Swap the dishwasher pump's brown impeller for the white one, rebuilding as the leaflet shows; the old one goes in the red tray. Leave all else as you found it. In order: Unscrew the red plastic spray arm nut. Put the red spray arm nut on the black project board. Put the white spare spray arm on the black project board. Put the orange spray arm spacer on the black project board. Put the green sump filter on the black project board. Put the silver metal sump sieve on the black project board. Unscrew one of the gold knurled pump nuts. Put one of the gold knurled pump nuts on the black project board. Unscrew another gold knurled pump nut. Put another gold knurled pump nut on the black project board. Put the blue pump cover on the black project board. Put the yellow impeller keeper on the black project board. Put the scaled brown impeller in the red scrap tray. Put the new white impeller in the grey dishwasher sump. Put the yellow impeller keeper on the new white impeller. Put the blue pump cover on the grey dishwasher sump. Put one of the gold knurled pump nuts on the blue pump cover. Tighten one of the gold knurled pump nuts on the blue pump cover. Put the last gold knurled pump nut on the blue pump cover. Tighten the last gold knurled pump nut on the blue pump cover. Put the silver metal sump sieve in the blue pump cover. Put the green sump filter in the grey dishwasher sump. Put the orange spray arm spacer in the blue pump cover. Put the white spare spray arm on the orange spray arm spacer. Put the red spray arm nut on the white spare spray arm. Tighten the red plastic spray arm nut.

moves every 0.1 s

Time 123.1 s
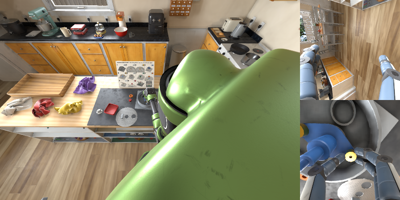C556 R490718391500600500552500414018t500482646i512518646m488517647e519662292 L362669206418557509557582494126t500575645i512426647m488426647e475660193 E446556

R500499499500490500500t500501499i500501500m500498499
R501499499500478500500t500505498i500498499m500495498
R501499499500463500500t500509497i500495498m500493497
R501499499500447500500t500511496i500493498m500492497
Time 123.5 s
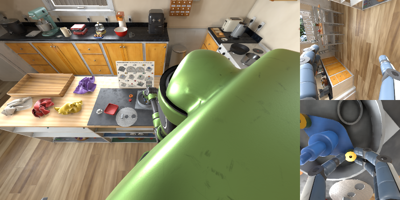C556 R490718391501600500569500427016t500482645i512516646m488516647e519662293 L362670206418557509557582494126t500575645i512426647m488426647e475660193 E446556

R500499498500436500500
R500499498500429501500 L501499499
R501499498500427501500
R501499498499426501500
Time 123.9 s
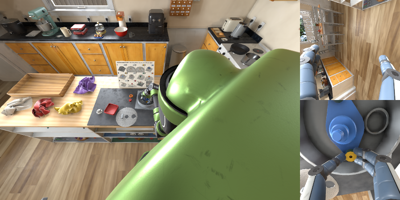C556 R490718390501600501600499493015t500483645i512516646m488516646e518660303 L362669206418557509557582494126t500575645i512426647m488426647e475660193 E446556

R501499498499429501500
R501499498499449501500
R501498499499471501500
R501499499499489500500
